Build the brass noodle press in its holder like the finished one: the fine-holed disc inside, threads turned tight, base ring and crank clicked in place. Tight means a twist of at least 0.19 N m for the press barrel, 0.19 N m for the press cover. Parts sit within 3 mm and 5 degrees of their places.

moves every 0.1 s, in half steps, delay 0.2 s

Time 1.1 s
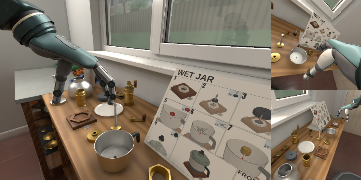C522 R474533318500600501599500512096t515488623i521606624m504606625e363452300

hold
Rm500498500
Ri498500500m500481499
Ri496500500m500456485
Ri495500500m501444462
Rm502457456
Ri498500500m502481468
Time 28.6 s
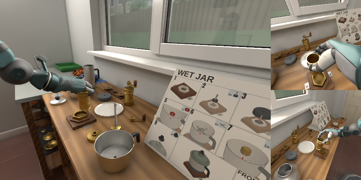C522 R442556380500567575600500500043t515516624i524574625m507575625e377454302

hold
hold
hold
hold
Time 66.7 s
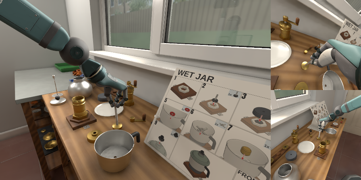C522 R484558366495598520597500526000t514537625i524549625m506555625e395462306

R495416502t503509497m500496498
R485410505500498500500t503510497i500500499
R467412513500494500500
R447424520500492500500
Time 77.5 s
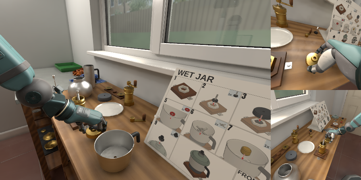C522 R466575352498594535600500507035t515511624i515579625m507545563e390458302

R493398508497496501500
R482402523500494500500
R469418542500488500500
R453438561500482500500
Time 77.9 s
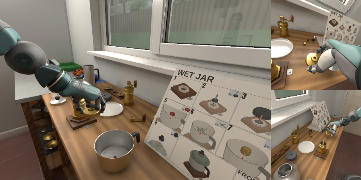C522 R465556353497594534600500509035t515511624i515579625m507545563e376453294

R441462574500480500500
R434480582500478500500
R436500582500478500500
R441520576500480500500
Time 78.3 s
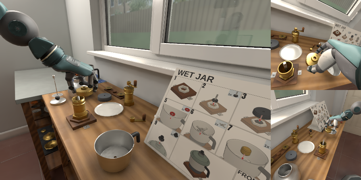C522 R454544366493594533598500522035t515511624i515579625m507545563e370452293

R453536559500484500500
R471544536500490500500
R485536516
R493518506
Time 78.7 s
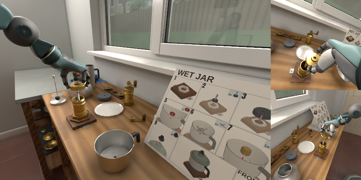C522 R444549379488594532594500535035t515511624i515579625m507545563e372453298

hold
hold
hold
R500500500
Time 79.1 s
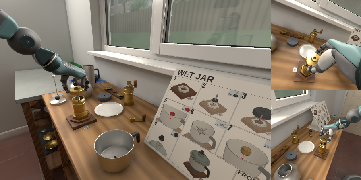C522 R443552381488594532593500536035t515511624i515579625m507545563e373453299

R500504500499500502500
R500508500
R500510500
R500510500
R500510500
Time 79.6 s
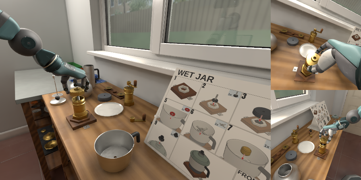C522 R442554381487594531593501536035t515511624i515579625m507545563e374454300

R500510500
R500508500
R500508500
R501510498
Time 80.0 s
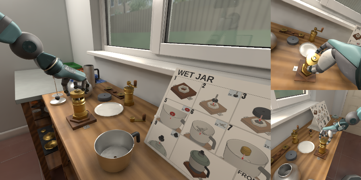C522 R442556381487594531593501536035t515511624i515579625m507545563e375454301

R501510498
R500508500
R500508500
R500510500
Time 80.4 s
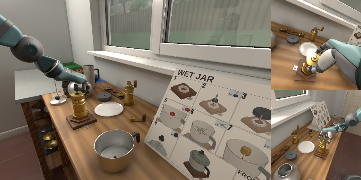C522 R442558381487594531593501536035t515511624i515579625m507545563e376454302

R500510500t502515498
R500510500
hold
R501504498
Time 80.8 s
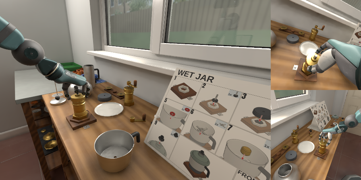C522 R443561381487594531593501536035t515512624i515579625m507545563e377455303

R500504500500500500500
hold
hold
R500500500
hold
hold
hold
R500500500
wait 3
Rt501510499i501490499
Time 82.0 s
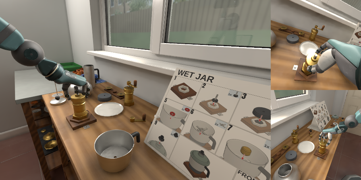C522 R443561381487594532593500536036t515511624i516579625m507545563e377455303

R500502500t500503500i500497500
R500504500t500499500i500501500
Rt500497500i500504500
R500504500t500495500i500506500m500500501
Ri500507500m500499505
Rt500498500i500504500m499499506
Rt500501500m499500506
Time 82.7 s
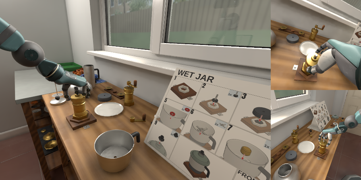C522 R443561381487594532593501536043t515507624i515585625m507544564e377455303

R500498500496496499500t500501500m499500506
R497494501486482492500m500500505
R496490505475464486500
R495486507466446478500m500500502
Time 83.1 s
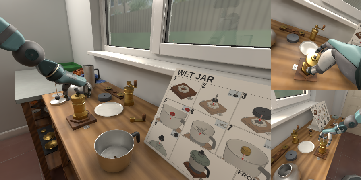C522 R442561381488596526591500541043t515507624i515587625m506544572e377455303

R495486509462434470500
R493486508464430465500
R492488505468428460500
R490488503474430456500
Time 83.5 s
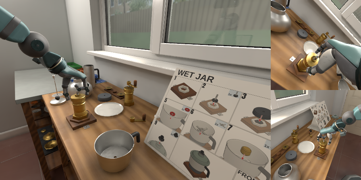C522 R442558381503600498563500577043t515507624i515587625m506544574e377455304

R489488502481432450500
R487490499486436443500
R488492498488442442500
R491496496495454447500
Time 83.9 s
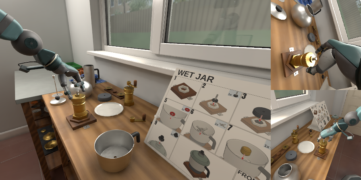C522 R441555381548588495512499599043t515507624i515587625m506544574e373454301

R493498497500468457500
R496498499501484475500
hold
R501500498
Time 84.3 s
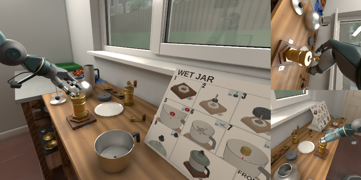C522 R441554381569572506492500600043t515507624i515587625m506544574e370453299

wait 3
Ri500501500m500500501
Rt500495501i502506501m500501514
Rt500488501i505513501m499516537
Rt500484499i506516499m499547547
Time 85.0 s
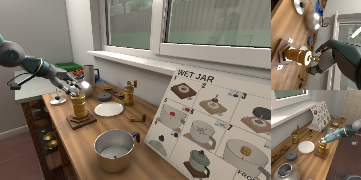C522 R441554381569572506492499600045t515506624i516589626m506543577e370453299

Rt500486498i507512498m501559536
Ri504506498m502544514
Rm501524501
hold
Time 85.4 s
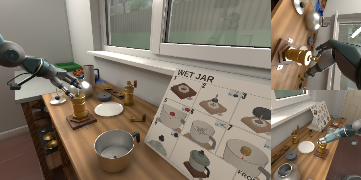C522 R441554381569572506492499600096t515489623i523605625m506597626e370453299

Rm500505500
hold
R500504500t500511501i501495500m500492500
R500518500t500516501i501490500m500487500
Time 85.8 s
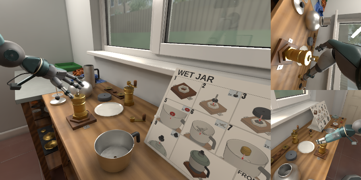C522 R441554381569572506492499600096t515488623i523602625m506606625e370453299

R500530500t500515501m500488500
R500534500t500512500i500496498m500487500
R500530500t500510500i500494499m500488500
R500518500t500512500i500490500m500488500
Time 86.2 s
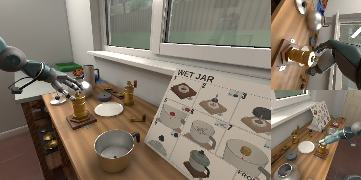C522 R441559381569572506492499600072t515504624i524592626m506592625e373454302

Rt500505500i500488500m500490500
Rt500504500i500490500m500495500
Rt500498500i500495500m500501500
Rt500504500i499500500m500499500
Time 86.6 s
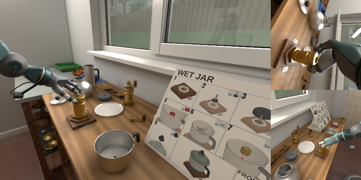C522 R441561381569572506492499600055t515511624i524581626m506581625e374454304

Rt500510499i499499499m500496499
Rt501515499i499496500m500493499
R502498501500504506500t501513499i500494500
R505496504498518527500t501513499i500492500m500492499
R509494505501536548500
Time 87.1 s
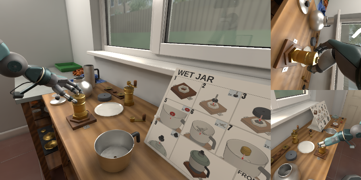C522 R441562381569572505493499600053t515513624i524582626m506582625e374454304

R511494504509558566500t501513498i499493499
R512494502517576573500t501514498
R513496499525586568500
R512498496535592559500
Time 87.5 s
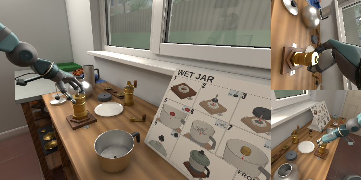C522 R441561381528596491533499594052t515513624i524580626m506581625e376455305

R510498491544594552500
R507502488554592544500
R503504486564588535500
R499506485571580527500t501510499i500496499m500495499
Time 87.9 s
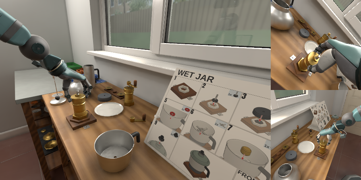C522 R442561381492599512581499559052t515513624i524580625m506581625e377455304

R499506487570562519500t500503500i500499500m500498500
R497506490552540509500t500498500i500501500m500501500
R501502498506504502500t500496500i500503500m500503500
R502496507462472494500t500495500i500505500m500504500
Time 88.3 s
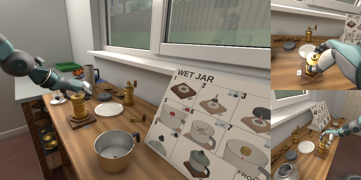C522 R442561380494578562600499510054t514513624i524581625m506582625e377455303

R502492511436446484500t500496500
R501492513428426476500
R499496514433414468500
R495498513443408459500i499500500
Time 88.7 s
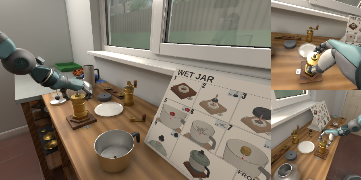C522 R442561380489593534594498535063t514508624i525586625m506586625e377455303

R491498507453406450500t501500500
R488500504462408442500
R485504501472412433500
R486506499481420428500t500505500i500495500m500495500
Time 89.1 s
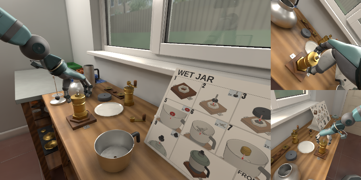C522 R442561381520598492542499591063t515507624i524586625m506586625e377455305

R486506497490438432500
R493504497496460449500t500505500i500495500m500495500
R500500500498494493500t500504500i500495500m500495500
R505498504502528539500t500501500i500499500m500499500
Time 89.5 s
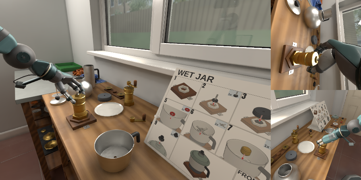C522 R441561381562578501499499600056t515511624i524582625m506582625e374454304

R511494504509558566500t500506500i500498500m500498500
R514494503517576573500t502512499i500496500m500496499
R513494499525586568500t502514499i499495500m500494499
R512498496534592561500t502514498i499493499m500493498
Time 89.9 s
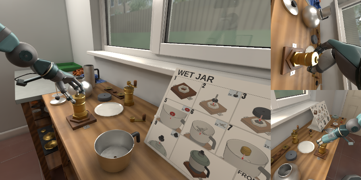C522 R441561381536593492525498597054t514512624i524581626m506581626e376455305

R510498491544594551500t502514499i499492499m500493499
R506500490554592544500
R503504486565590536500i500493499
R499506485571580527500t502510499i500495499m500495499
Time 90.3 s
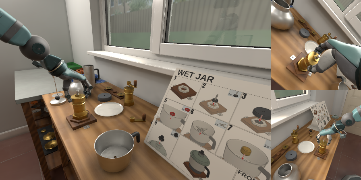C522 R442561381490598518586499552052t514513624i524580625m506580625e377455304

R497506486568562518500t501503500i500499500m500499500
R497506490558542510500t500499500i499501500m500501500
R498504493533522504500t501497500i499503500m500503500
R499502497513506501500t501495500i500505500m500504500
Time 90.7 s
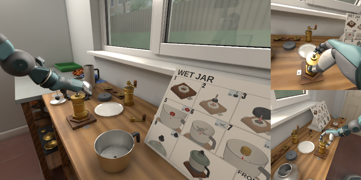C522 R442562380494578562600500510054t513512624i524581625m506581625e377455303

Ri500504500
R500500500500500500500
Rt501499500
Rt501500500
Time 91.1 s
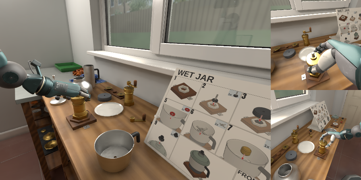C522 R442562380497572570600500504063t514507624i524586625m506585625e378455303

R500498500494496498500
R503496503474484496500m500501500
R503494508451466494500
R504494512434444483500
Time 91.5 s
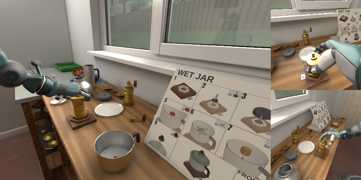C522 R442562380495577563600500509063t515507624i524586625m506585625e377455303

R501494513428424474500
R498494512434414466500
R494496510443410459500
R490500509452408452500
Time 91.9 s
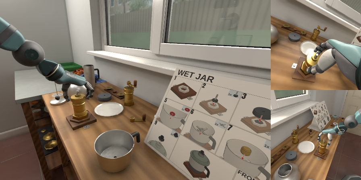C522 R442561381495600508577499564063t515507624i524586625m506586625e377455304

R489502506461408444500
R485504501472412433500
R486504499481420426500t500505500i500495500m500495500
R486506497490436432500
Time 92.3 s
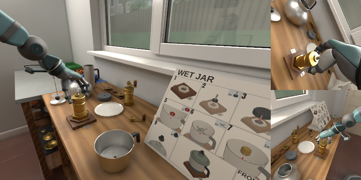C522 R442561381534594492527499596063t515507624i524586625m506586625e376455304

R491506496496460449500i500495500
R498502499500496494500t500504500i500495500m500495500
R507496503503528537500t500502500i500499500m500499500
R514494503507556565500t501507500i500497500m500497500
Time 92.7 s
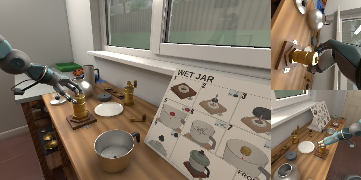C522 R441562381563578502498499600055t515511624i524582625m506581625e374454304

R514494501516576575500t502513499i500495499m500495499
R513496499527586568500t502513499
R512498496534590561500t502514498i499493499m500493499
R509498493544594552500m500493499
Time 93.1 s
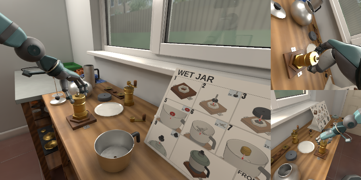C522 R442561381515599493548499588053t514513624i524581625m506581625e377455305

R506500490554592544500
R503504486564588535500i499493500
R501506485571580527500t502509500i499495500m500495500
R499506487570562519500t501503500i500499500m500499500
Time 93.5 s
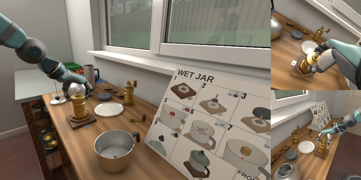C522 R442561380489591539595499530052t514513624i524580625m506580625e377455303

R497506490552540509500t500499500i500501500m500501500
R498502499506504500500t500497500i500504500m500504500
R502496507462472494500t500496500i500504500m500505500
R504494512436446484500
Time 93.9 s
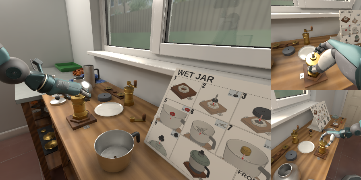C522 R442562380493581559599500512057t514510624i524583626m506583625e377455303

R501492513428426474500t501498500m500501500
R498494512434414466500
R494496510443408459500m500500501
R490500509454408452500
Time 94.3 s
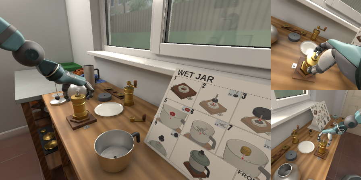C522 R442561381492599514582499557062t514508624i524585625m506585625e378455304

R489502506464410443500
R487504501472412433500
R486504499479420427500t501505500i500495500m500495500
R486506497490438432500
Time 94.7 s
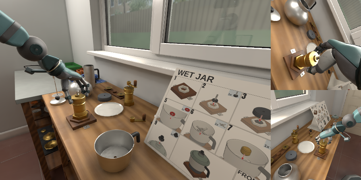C522 R442561381541591493520498598062t515508624i524585625m506586626e376455305

R491506496496460449500t500505500m500495500
R498502499498494493500t500504500i499500500m500495500
R505496504502528539500i499498500m500498499
R511494504509558566500t501508500i499495500m500496499
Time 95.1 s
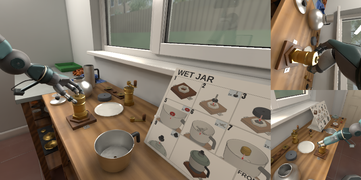C522 R441562381563578502498499600055t515512624i524582626m506581626e374454304

R514494501517576573500t502514498i500493499m500494498
R513496499527586568500
R512496496534592561500t502514498i500493499m500493499
R509498493544594552500
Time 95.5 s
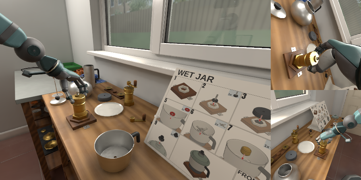C522 R442562381509599495556499583052t514513624i524581625m506580625e377455305

R506500490554592544500
R503502486564588535500t503514499
R501506485571580527500t502510500i499495500m500495500
R499506487568562518500t501503500i500499500m500499500
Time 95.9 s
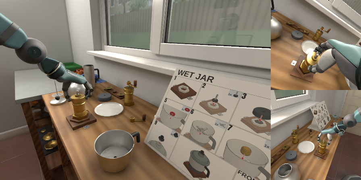C522 R442562381488594532593499537052t514513624i524580625m506580625e377455303

R498506489558542510500t500499500i500501500m500501500
R498504493535522503500t500497500i500504500m500503500
R499502497t501496500i500505500m500504500
hold
